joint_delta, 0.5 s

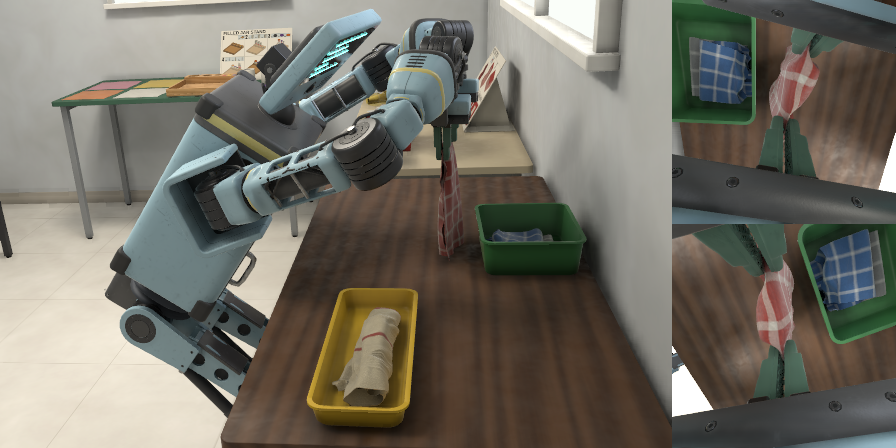R joints 146 25 -76 88 111 -104 -11, 510 -88 247, 2 14 -99, 99 -16 0, 4. L joints 154 9 -88 68 120 -100 -35, 528 -4 262, -2 -13 -99, -99 17 0, 5. Torso joints 274. Base. Camera 479 -1534 645, -13 93 -35, 99 12 -6

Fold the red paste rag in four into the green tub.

R498484496440492486359497 L509500488495496512586499 T499 B500500500
